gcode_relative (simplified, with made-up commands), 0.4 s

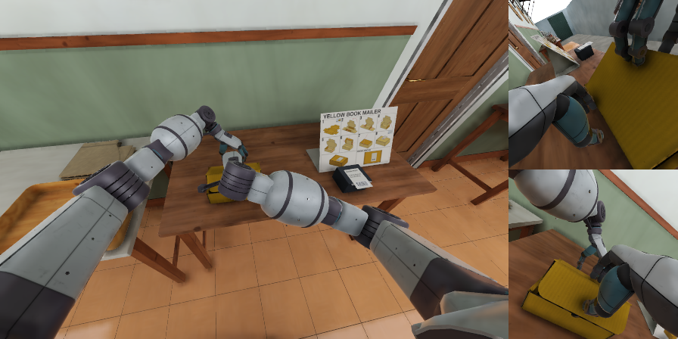R 646 4 943, 30 -2 -95, 95 -3 30, 54, tips 21 20 153, 30 94 155, 5 95 155. L 809 -1 856, -17 0 -99, 17 99 -3, 50, tips 21 -22 153, 30 -93 155, 6 -93 154. Base. Head -9 47. Camera 185 -12 1460, 67 -10 -73, -15 -99 0

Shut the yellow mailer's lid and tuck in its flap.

T1 G91 G1 X4.0 Y-0.1 Z-12.8 A-0.5 B-20.1 C0.6 S25.2
T1 M100 (thumb) 1.6 18.5 -3.5
T1 M100 (index) 0.0 -12.8 -2.5
T1 M100 (middle) 0.5 -6.8 -1.4
T2 G91 G1 X0.0 Y0.0 Z0.0 A0.0 B0.0 C0.0 S50.0
